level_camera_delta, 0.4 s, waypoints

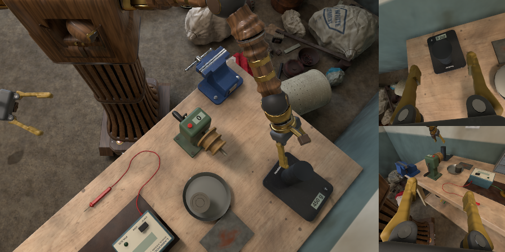R -433 766 315, 94 30 -14, -23 28 -93, 100. L 333 839 219, 47 75 -46, -70 0 -72, 100. Camera 1057, 0 94 34, 100 0 0

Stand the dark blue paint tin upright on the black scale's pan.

R500500500500500500500 L501501499
